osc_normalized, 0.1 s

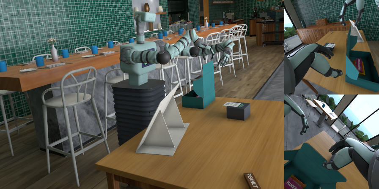R 578 27 333, 5 8 -99, 100 5 6, 35, tips 13 15 104, 18 63 105, 3 63 105. L 611 191 259, -41 -45 -80, -65 76 -9, 51, tips 13 -7 104, 18 -70 105, 4 -70 105. Base. Camera 1262 -1847 642, -54 80 -26, 84 54 -10

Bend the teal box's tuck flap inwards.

[0.003, 0.016, -0.079, 0.000, 0.004, -0.005, 0.12, 0.000, 0.000, 0.000, 0.000, 0.000, 0.000, 0.000, 0.000, 0.000, 0.010, -0.001, -0.001, -0.006, 0.012, 0.006, -0.26, 0.000, 0.000, 0.000, 0.000, 0.000, 0.000, 0.000, 0.000, 0.000, 0.000, 0.000, 0.000]
